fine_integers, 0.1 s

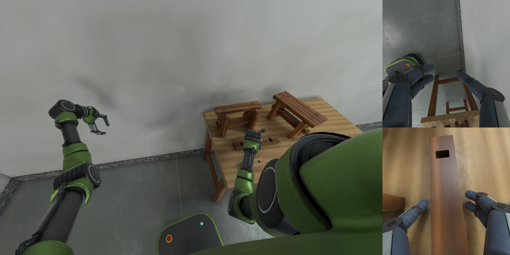R 430 -621 790, -10 -57 -82, -98 18 0, 70, tips 0 -43 145, 12 44 146, -12 43 146. L 766 289 939, -4 -15 -99, 88 -47 4, 44, tips 0 31 146, 12 -29 147, -12 -31 147. Base. Camera 106 -27 1578, 59 -22 -78, -35 -94 0
43000,-62136,79044,16824,-20095,5307,6951,0,-4306,14498,1152,4362,14646,-1151,4348,14639,76568,28893,93916,25976,15473,-1658,4361,0,3080,14568,1151,-2928,14672,-1152,-3053,14677,0,0,0

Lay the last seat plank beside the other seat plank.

42911,-62526,78495,16829,-20090,5339,7178,0,-4544,14498,1151,4339,14646,-1152,4404,14736,76548,28911,93934,25978,15475,-1665,4386,0,3108,14572,1151,-2919,14656,-1152,-3036,14684,-8,-10,-1
